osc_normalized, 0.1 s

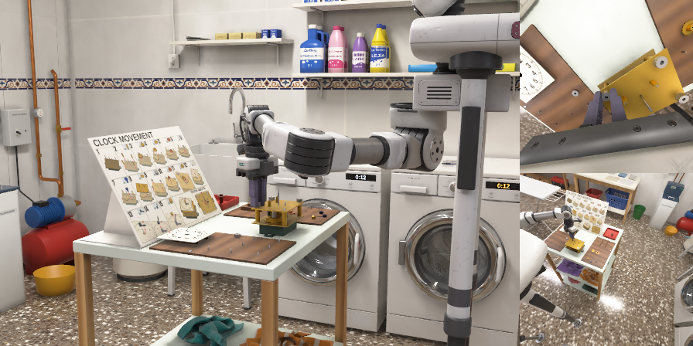R 640 39 81, 0 0 -100, -41 -91 0, 14. Base. Camera 53 1456 403, 37 -91 -16, -93 -38 0

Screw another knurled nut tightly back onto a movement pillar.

[0.000, 0.000, 0.000, 0.002, -0.001, -0.016, 0.47, 0.000, 0.000, 0.000]
